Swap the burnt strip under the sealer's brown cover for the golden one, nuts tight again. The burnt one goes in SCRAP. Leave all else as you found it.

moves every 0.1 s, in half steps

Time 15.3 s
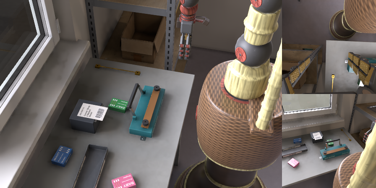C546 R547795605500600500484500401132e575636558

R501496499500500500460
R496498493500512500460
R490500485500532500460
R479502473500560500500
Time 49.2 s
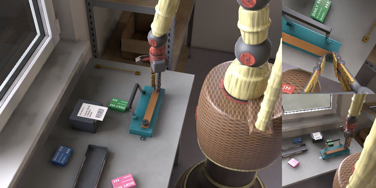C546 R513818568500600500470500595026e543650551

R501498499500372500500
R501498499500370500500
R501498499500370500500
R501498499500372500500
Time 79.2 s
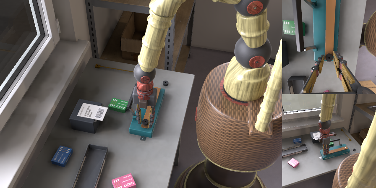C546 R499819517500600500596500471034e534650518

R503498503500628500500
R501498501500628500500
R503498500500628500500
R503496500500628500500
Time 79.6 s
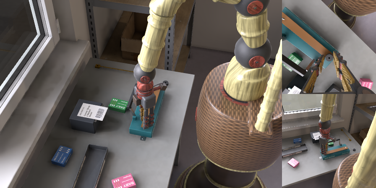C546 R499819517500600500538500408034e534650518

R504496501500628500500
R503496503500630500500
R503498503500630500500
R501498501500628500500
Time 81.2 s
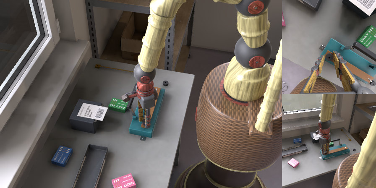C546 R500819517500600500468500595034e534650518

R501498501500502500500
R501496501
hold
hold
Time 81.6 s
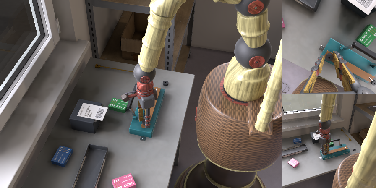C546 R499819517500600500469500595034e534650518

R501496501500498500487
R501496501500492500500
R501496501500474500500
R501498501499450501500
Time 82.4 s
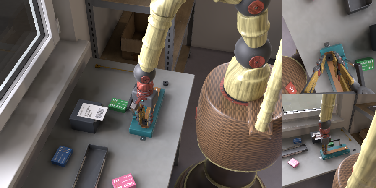C546 R499819517500600500407500538026e534650518

R503498503500372500500
R503498503500372500500
R503498503500370500500
R501498504500370500500
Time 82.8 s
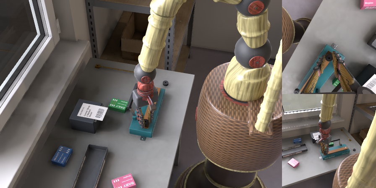C546 R500819517500600501412500452026e534650518

R500498503499370499500
R500498503499372499500
R500498503500372500500
R501498501499372501500
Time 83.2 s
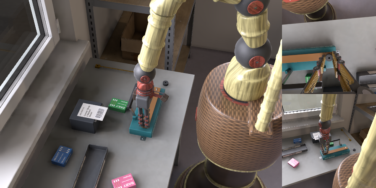C546 R499819517500600500482500402026e534650518

R501498501499372501500
R501498501500372500500e490500499
R501498501500372500500
R501498501500370500500
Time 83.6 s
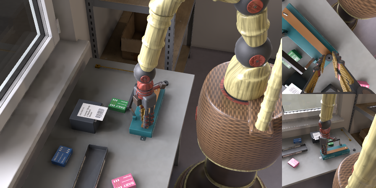C546 R499819517500600500565500424026e533650518

R501498501500370500500
R501498501500372500500
R503498500500372500500
R503498500500370500500
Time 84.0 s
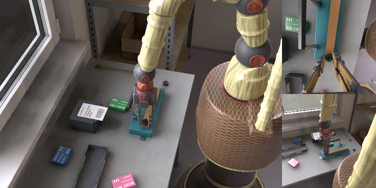C546 R499819517500600501600500502026e533650518

R503498500499370499500
R503498500499372499500
R503498500500372500500
R503498500500376500500
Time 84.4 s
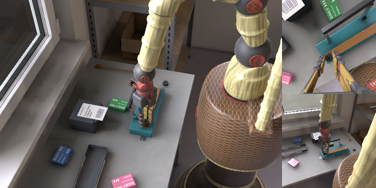C546 R499818517500600500562500579026e533650518

R503498500500398500500
R504498501500426500500
R504498501500460500500
hold
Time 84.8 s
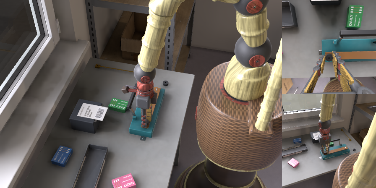C546 R499818517500600500522500598026e533650518

hold
hold
R503498503500504500510
R503498503500510500509
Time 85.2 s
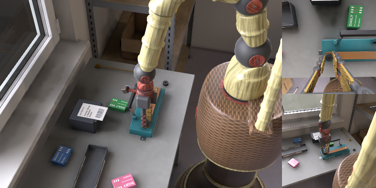C546 R499818517500600500523500597026e533650518

R503498503500526500500
R501498501500550500500
R501498501500584500500
R501496501500610500500
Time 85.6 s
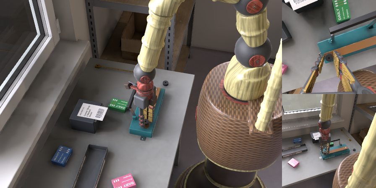C546 R499819517500600500561500580035e533650518

R501496501500624500500
R501496501500628500500
R501498501500630500500
R501498501500630500500
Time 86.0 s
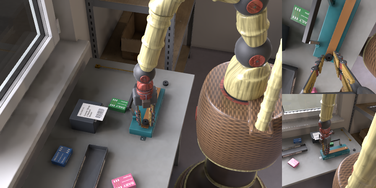C546 R499819517500600500600500504035e533650518

R501498501501628501500
R501496501501628501500
R503496503500628500500
R503496503500628500500
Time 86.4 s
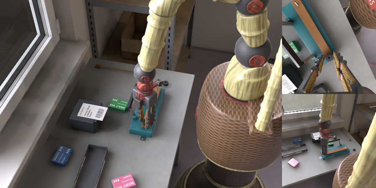C546 R499819517500600500566500425035e533650518

R503498503500628500500
R501498501500630500500
R501496501500630500500
R501496501500628500500
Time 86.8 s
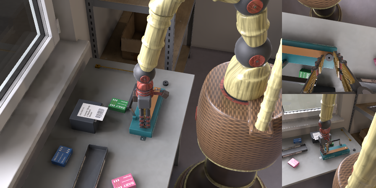C546 R499819517500600500484500401035e533650518

R503496500500628500500
R503498500500628500500
R503498500500628500500
R501498501501628501500
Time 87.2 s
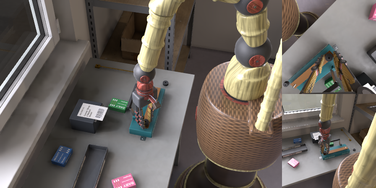C546 R499819517500600500413500450035e533650518

R501496501501630501500
R503496500500630500500
R503496500500628500500
R501498501500628500500
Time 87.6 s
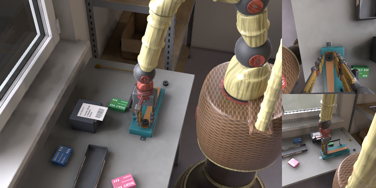C546 R499819517500600500407500536035e533650518

R501498501501628501500
R501496501501624501500
R503496500500602500500
R501496501499572501500
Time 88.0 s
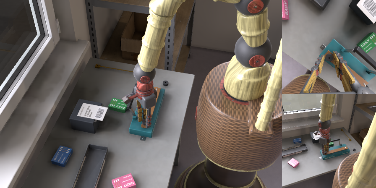C546 R499818517500600500458500591035e534650518

R501498501500538500500
R501496501500514500500
hold
hold
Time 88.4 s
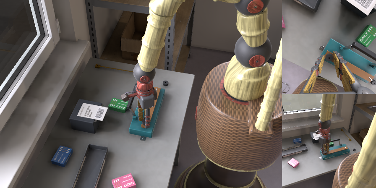C546 R499818517500600500469500595035e533650518

hold
R501498501500498500487
R501498501500492500500
R501498501500474500500
R501496501499450501500
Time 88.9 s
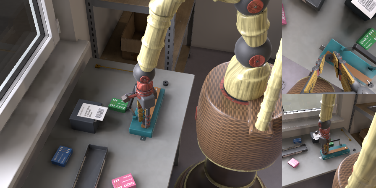C546 R499819517500600500458500591027e533650518

R504496501499418501500
R503496503500390500500
R503496503500374500500
R503496503500372500500
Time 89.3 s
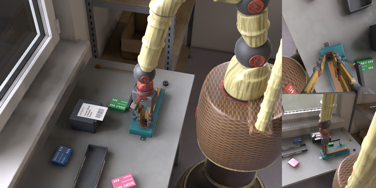C546 R499819517500600500407500537026e534650518

R503496503500372500500
R503496503500372500500
R501496504500370500500
R500496503500370500500
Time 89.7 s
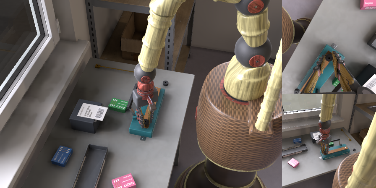C546 R500819517500600500412500452026e534650518

R500496503500372500500
R500496503500372500500
R500496503500372500500
R500496503500370500500
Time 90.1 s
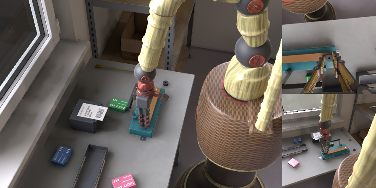C546 R500818517500600500482500402026e533650518

R499496501500370500500
R499496501500372500500
R500496500500372500500
R500496500500372500500
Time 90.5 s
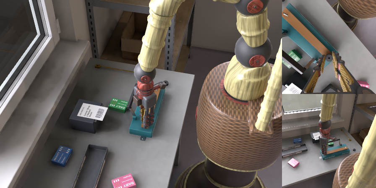C546 R499818517500600500565501424026e533650518

R500496500500370500500
R500498500499370499500
R500496500499370499500
R501496501500372500500
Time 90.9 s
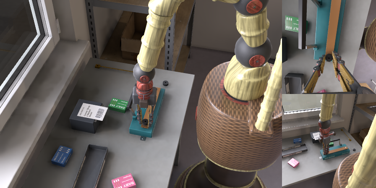C546 R499818517500600500600499502026e533650518

R503496500499372501500
R503496500499372501500
R503496500500372500500
R503494500500376500500
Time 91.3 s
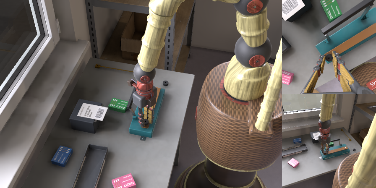C546 R499818517500600501562500579026e533650518

R503492500500398500500
R503492503500426500500
R503494503500460500500
hold
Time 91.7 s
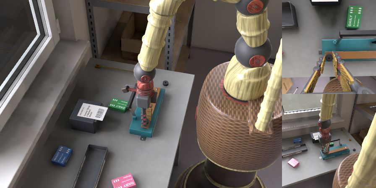C546 R499817517500600501522499598026e534649518

hold
hold
R503488500
R503476497499504501500
R503468486499518501500
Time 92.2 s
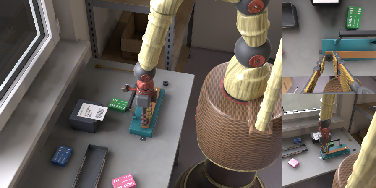C546 R499816516500600500523500597026e535647518

R504468470500538500500
R505474443500560500500
R508486424499576499500
R509508419499582499500
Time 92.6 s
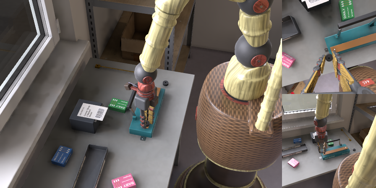C546 R500811506499600501556500583026e539644512

R506534431499582499500
R507560450499582501500
R504576467499582501500
R505572483499572501500
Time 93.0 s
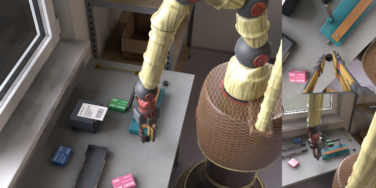C546 R501822495500600501592500540026e532652503

R503556494499556501500
R503536500499532501500
R503520503499514501500
R501510501
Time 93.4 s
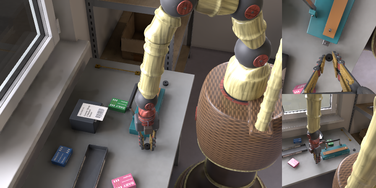C546 R501831494500600500599500514026e527660501

hold
hold
hold
R501496501500500500518
hold
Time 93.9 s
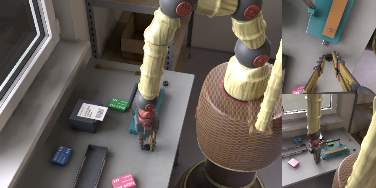C546 R501831494500600500599500514026e526660501

hold
hold
hold
hold
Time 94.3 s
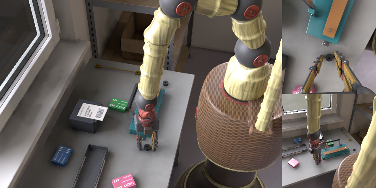C546 R501831494500600500599500514044e526660501

R504496501
R504484501
R503468503
R502444513500506500500
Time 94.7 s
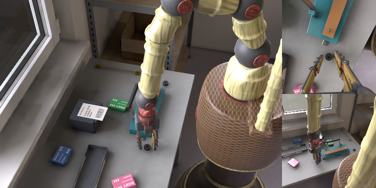C546 R501829494500600500599500514044e528658501

R506426531500512500500
R511418564500518500500
R514422595500520500500
R517436617500522500500
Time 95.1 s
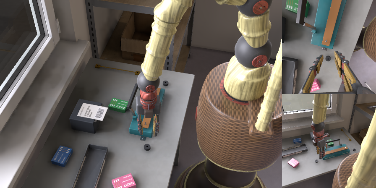C546 R502814505499600500600501503044e538646511

R517452629501524499500
R518470636501524499500
R518486638501524499500
R518504630501522499500
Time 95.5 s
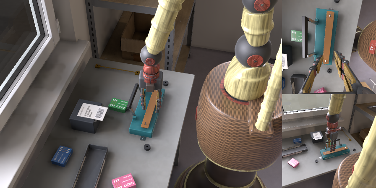C546 R506807531499600499599500487044e545641527

R515520613503520500500
R512536579503516500500
R509542548503512500500
R504534521
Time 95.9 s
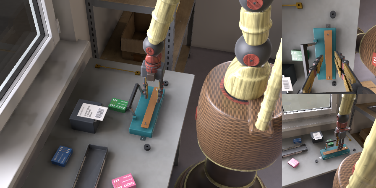C546 R508813548500600499597500476044e541645538

R503518508503502500500
R501506501
R503502500
R503502500
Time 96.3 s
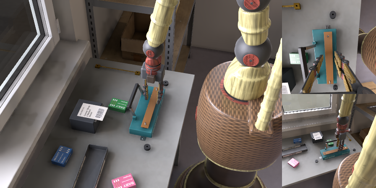C546 R508816549500600500597500475044e539647539

hold
hold
hold
R501502501
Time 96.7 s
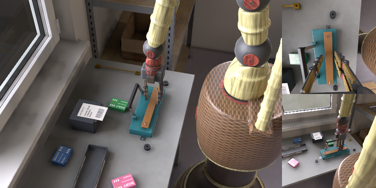C546 R508817549500600500597500475044e539648539

R501508501
R501516501500502500500
R501516501
R503512500
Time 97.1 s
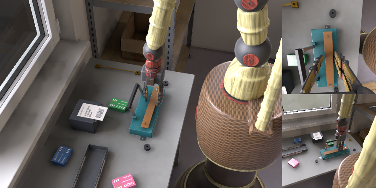C546 R508820549500600500597500474044e537650540

R503506500
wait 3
R501498501500500500481
hold
hold
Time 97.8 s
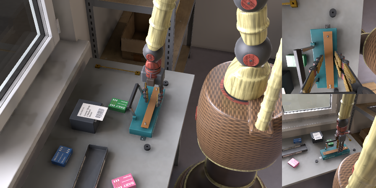C546 R508821549500600500597500474044e536651540

hold
hold
hold
hold
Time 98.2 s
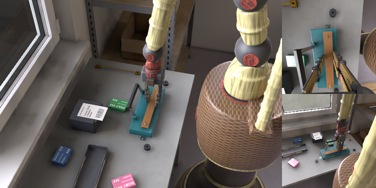C546 R508821549500600500597500474032e536651540

hold
R501492499
R501486499500500500504
R501476501
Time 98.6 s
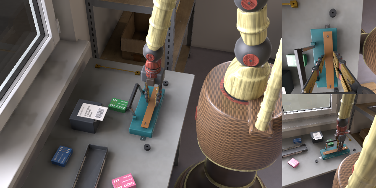C546 R508820549500600500597500474031e537650540

R501470501
R513468498
R530470493
R558484487
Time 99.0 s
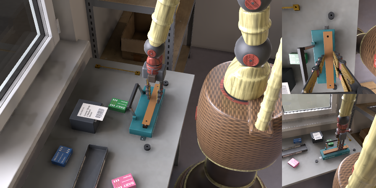C546 R510815549500600500597500474031e541646538

R580502481
R587528479
R575554484
R552568490
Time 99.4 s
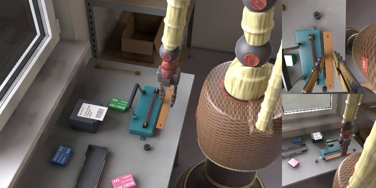C546 R525820545500600500597500474031e543647539

R527570496
R511552497500498500500
R504532499
R504514499
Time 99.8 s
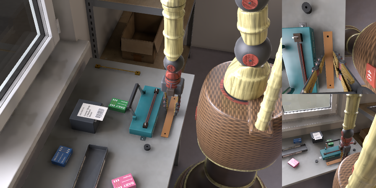C546 R529831544500600500597500475031e535658542

R501504501
Re541510484
hold
hold
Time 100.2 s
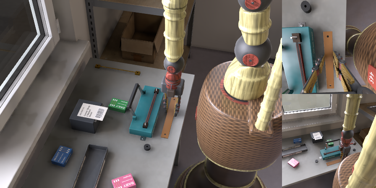C546 R529832544500600500597500475031e537659541

Re518506490
hold
hold
hold
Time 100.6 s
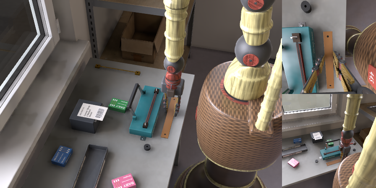C546 R529832544500600500597500475031e539659541

R503498500
hold
R503498500500500500511
hold
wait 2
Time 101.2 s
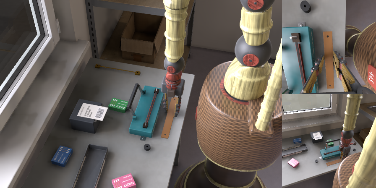C546 R529832544500600500597500475036e538659541

hold
hold
R500494500
R500490500
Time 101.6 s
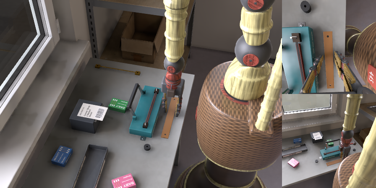C546 R529832544500600500597500475043e539659541

R500472503e525478491
R499446507e551458485
R487422521e566442489
R476412538
